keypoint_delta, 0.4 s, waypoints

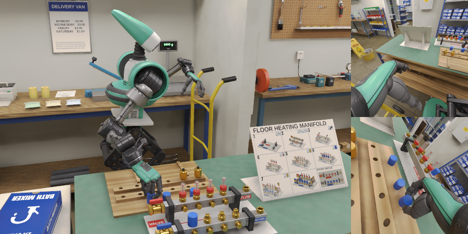R -86 669 1086, 0 100 -1, 88 0 -47, 25, tips 15 23 124, 24 64 125, 6 63 125, -10 41 64, -21 39 57. L 97 461 1846, -25 84 -47, -86 3 52, 96, tips 15 12 123, 21 -106 124, 4 -106 125, -13 -107 122, -28 -104 102. Base. Camera 724, 0 31 95, 100 -1 0

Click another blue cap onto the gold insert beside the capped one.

R513420488515500493487500506t502515496i499492498m500493498r500500496l500500496 L500500500 B500500500
